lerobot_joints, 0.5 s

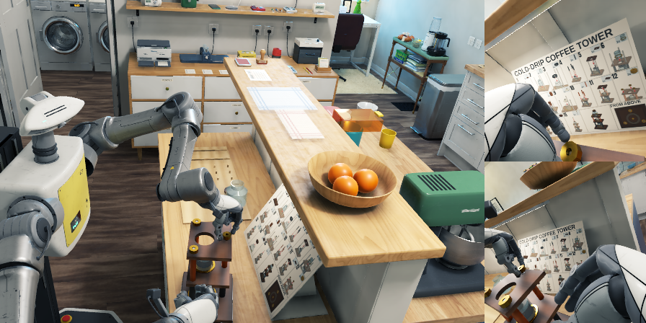R joints 20 69 3 88 -53 77 -169, 525 -360 1090, -29 82 -50, 94 33 0, 19, tips 16 33 134, 25 69 135, 6 68 135, -11 69 131. L joints 118 19 -88 92 92 -101 135, 600 -115 1078, -1 0 -100, -73 -68 0, 18, tips 15 -27 134, 17 -75 136, 7 -47 79, -11 -44 71. Torso joints 641. Base. Camera 590 -1080 1888, 3 86 -50, 100 1 8
{"right_j1.pos": 20.3, "right_j2.pos": 69.0, "right_j3.pos": 2.9, "right_j4.pos": 88.2, "right_j5.pos": -52.7, "right_j6.pos": 77.4, "right_j7.pos": -168.7, "right_grip.pos": 18, "right_thumb_x.pos": 15.7, "right_thumb_y.pos": 33.1, "right_thumb_z.pos": 134.1, "right_index_x.pos": 24.8, "right_index_y.pos": 68.6, "right_index_z.pos": 135.5, "right_middle_x.pos": 6.5, "right_middle_y.pos": 68.2, "right_middle_z.pos": 134.9, "right_ring_x.pos": -11.3, "right_ring_y.pos": 69.3, "right_ring_z.pos": 131.4, "left_j1.pos": 118.3, "left_j2.pos": 19.1, "left_j3.pos": -87.6, "left_j4.pos": 91.8, "left_j5.pos": 92.0, "left_j6.pos": -101.3, "left_j7.pos": 134.7, "left_grip.pos": 17, "left_thumb_x.pos": 14.7, "left_thumb_y.pos": -27.1, "left_thumb_z.pos": 134.2, "left_index_x.pos": 16.6, "left_index_y.pos": -74.7, "left_index_z.pos": 135.6, "left_middle_x.pos": 7.2, "left_middle_y.pos": -47.2, "left_middle_z.pos": 79.4, "left_ring_x.pos": -10.6, "left_ring_y.pos": -43.5, "left_ring_z.pos": 70.9, "t1.pos": 640.7, "forward.pos": 0.0, "left.pos": 0.0, "turn_left.pos": 0.0}

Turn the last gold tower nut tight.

{"right_j1.pos": 20.2, "right_j2.pos": 69.0, "right_j3.pos": 3.0, "right_j4.pos": 88.2, "right_j5.pos": -52.7, "right_j6.pos": 77.4, "right_j7.pos": -168.8, "right_grip.pos": 19, "right_thumb_x.pos": 16.0, "right_thumb_y.pos": 32.8, "right_thumb_z.pos": 134.2, "right_index_x.pos": 24.6, "right_index_y.pos": 68.5, "right_index_z.pos": 135.7, "right_middle_x.pos": 6.5, "right_middle_y.pos": 68.4, "right_middle_z.pos": 135.0, "right_ring_x.pos": -11.3, "right_ring_y.pos": 69.4, "right_ring_z.pos": 131.4, "left_j1.pos": 118.2, "left_j2.pos": 19.6, "left_j3.pos": -87.6, "left_j4.pos": 92.9, "left_j5.pos": 90.9, "left_j6.pos": -100.6, "left_j7.pos": 133.5, "left_grip.pos": 8, "left_thumb_x.pos": 15.7, "left_thumb_y.pos": -32.1, "left_thumb_z.pos": 134.2, "left_index_x.pos": 16.8, "left_index_y.pos": -65.5, "left_index_z.pos": 135.7, "left_middle_x.pos": 7.1, "left_middle_y.pos": -47.4, "left_middle_z.pos": 79.4, "left_ring_x.pos": -10.6, "left_ring_y.pos": -44.0, "left_ring_z.pos": 70.6, "t1.pos": 640.8, "forward.pos": 0.0, "left.pos": 0.0, "turn_left.pos": 0.0}
